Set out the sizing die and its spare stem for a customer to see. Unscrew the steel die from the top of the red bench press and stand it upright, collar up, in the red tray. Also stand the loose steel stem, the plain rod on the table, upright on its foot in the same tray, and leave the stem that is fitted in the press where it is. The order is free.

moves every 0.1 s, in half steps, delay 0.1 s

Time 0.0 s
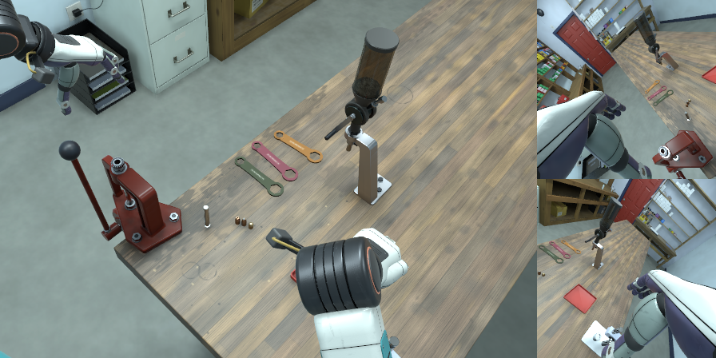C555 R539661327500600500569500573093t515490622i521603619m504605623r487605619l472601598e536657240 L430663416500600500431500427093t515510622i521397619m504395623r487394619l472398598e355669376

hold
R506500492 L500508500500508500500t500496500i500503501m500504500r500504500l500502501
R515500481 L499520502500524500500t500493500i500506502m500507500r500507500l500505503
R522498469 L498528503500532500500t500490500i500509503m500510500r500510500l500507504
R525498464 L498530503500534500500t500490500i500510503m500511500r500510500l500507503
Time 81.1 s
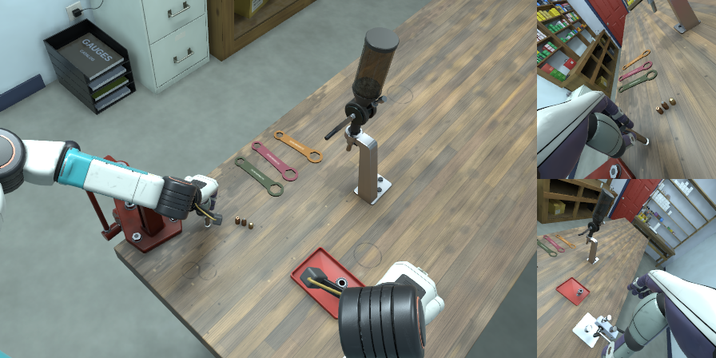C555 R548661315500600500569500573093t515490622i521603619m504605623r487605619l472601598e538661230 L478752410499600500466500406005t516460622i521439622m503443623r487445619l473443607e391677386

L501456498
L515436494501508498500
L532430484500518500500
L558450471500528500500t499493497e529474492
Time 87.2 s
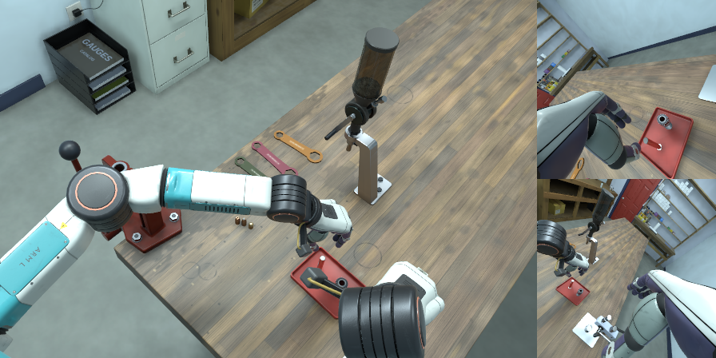C555 R548661315500600500569500573093t515490622i521603619m504605623r487605619l472601598e538661230 L545729377500600500404500473036t515478622i521427623m504427623r487427619l472425608e439679369

L500468500e501488496
L500480500e498490496
hold
hold
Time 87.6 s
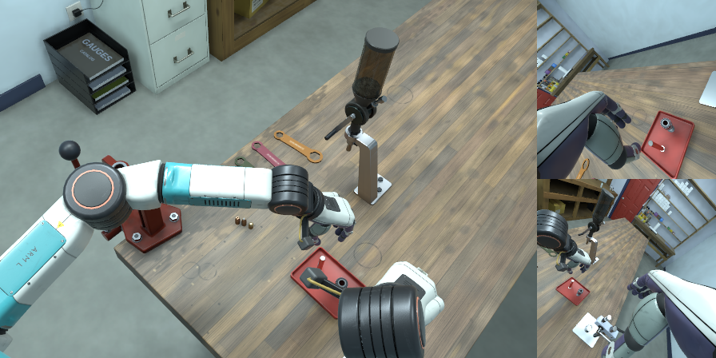C555 R548661315500600500569500573093t515490622i521603619m504605623r487605619l472601598e538661230 L545724377500600500404500473036t515478622i521427623m504427623r487427619l472425608e439676368

hold
hold
hold
hold
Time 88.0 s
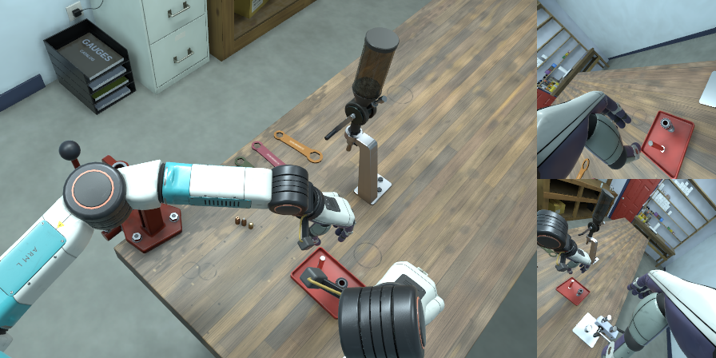C555 R548661315500600500569500573093t515490622i521603619m504605623r487605619l472601598e538661230 L545724377500600500404500473036t515478622i521427623m504427623r487427619l472425608e439676368

hold
hold
hold
hold
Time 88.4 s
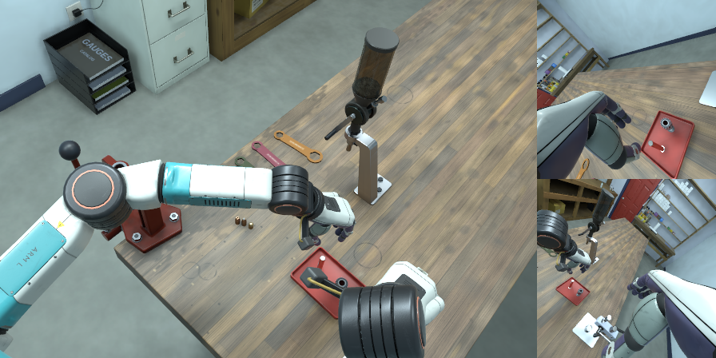C555 R548661315500600500569500573093t515490622i521603619m504605623r487605619l472601598e538661230 L545724377500600500404500473036t515478622i521427623m504427623r487427619l472425608e439676368

done
